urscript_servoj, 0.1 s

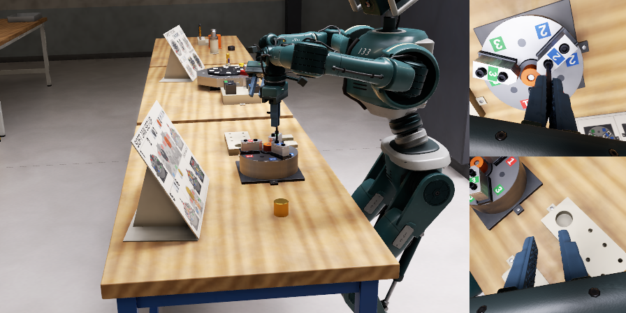R joints 103 91 -101 119 -66 60 -37, 402 -302 199, 31 55 -77, 86 -50 -1, 26. L joints 105 18 -99 106 103 -83 -123, 383 12 177, 0 1 -100, 48 87 1, 6. Torso joints 372. Base. Camera 672 1836 692, -8 -94 -32, -100 9 -2
servoj([1.8037, 1.5945, -1.7545, 2.0815, -1.1496, 1.0491, -0.6503]) # right
rq_move(195) # right
servoj([1.8312, 0.3157, -1.7274, 1.8479, 1.7901, -1.4415, -2.1499]) # left
rq_move(242) # left
set_torso([0.372])
set_base([0.000, 0.000, 0.0000])

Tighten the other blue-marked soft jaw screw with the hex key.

servoj([1.7951, 0.3217, -1.6841, 1.8557, 1.7579, -1.4707, -2.6057]) # left
rq_move(255) # left
set_base([0.000, 0.000, -0.0001])
